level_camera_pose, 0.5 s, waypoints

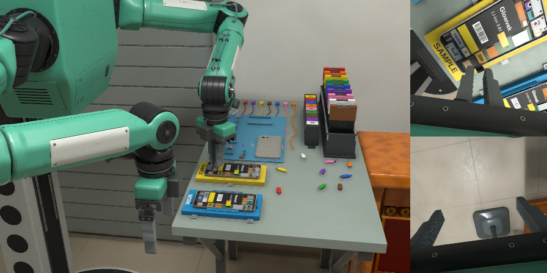R -100 517 732, 0 100 0, 18 0 98, 110. L 14 602 1163, 0 100 1, 67 1 -75, 15. Base. Camera 666, -1 41 91, 100 3 0
R475629433500600500518500598110 L503651541500600501567501425015 B500500500

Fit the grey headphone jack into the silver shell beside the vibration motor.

L493654518500600500565500424013
